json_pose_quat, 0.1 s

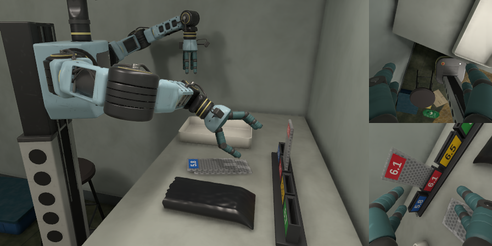R 550 -242 114, 77 -32 -55, -63 -29 -72, 87, tips 19 -52 131, 19 52 131, -19 52 131, -19 -52 131. L 443 301 245, 0 0 -100, 0 -100 0, 112, tips 19 66 131, 19 -66 131, -19 -66 131, -19 66 131. Base. Camera 312 -908 412, 8 94 -34, 100 -9 0
{"right": {"position": [0.550, -0.242, 0.114], "rotation": [0.149, -0.666, 0.575, -0.451], "gripper": 0.087, "thumb": [0.019, -0.052, 0.131], "index": [0.019, 0.052, 0.131], "middle": [-0.019, 0.052, 0.131], "ring": [-0.019, -0.052, 0.131]}, "left": {"position": [0.443, 0.301, 0.245], "rotation": [0.000, -1.000, 0.000, 0.001], "gripper": 0.112, "thumb": [0.019, 0.066, 0.131], "index": [0.019, -0.066, 0.131], "middle": [-0.019, -0.066, 0.131], "ring": [-0.019, 0.066, 0.131]}, "base": [0.000, 0.000, 0.000]}

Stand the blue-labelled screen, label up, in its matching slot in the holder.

{"right": {"position": [0.531, -0.235, 0.111], "rotation": [0.177, -0.606, 0.683, -0.366]}, "left": {"position": [0.443, 0.300, 0.244], "rotation": [0.000, -1.000, -0.001, 0.001]}}
